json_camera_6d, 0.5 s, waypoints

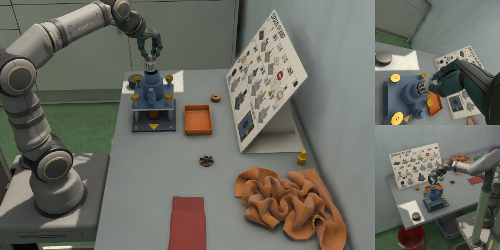R -112 -207 1190, 1 77 63, 74 -43 51, 7, tips 14 29 104, 18 50 105, 4 46 105. Base. Camera 809, -1 -77 -63
{"arm": {"position": [-0.112, -0.207, 1.190], "rotation": [-0.668, -0.464, 0.582, 0.744, -0.429, 0.512], "gripper": 0.007, "thumb": [0.014, 0.029, 0.104], "index": [0.018, 0.050, 0.105], "middle": [0.004, 0.046, 0.105]}, "base": [0.000, 0.000, 0.000]}

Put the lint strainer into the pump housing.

{"arm": {"position": [-0.111, -0.201, 1.194], "rotation": [-0.667, -0.461, 0.585, 0.743, -0.464, 0.482], "gripper": 0.000, "thumb": [0.015, 0.035, 0.102], "index": [0.017, 0.044, 0.103], "middle": [0.003, 0.045, 0.104]}, "base": [0.000, 0.000, 0.000]}
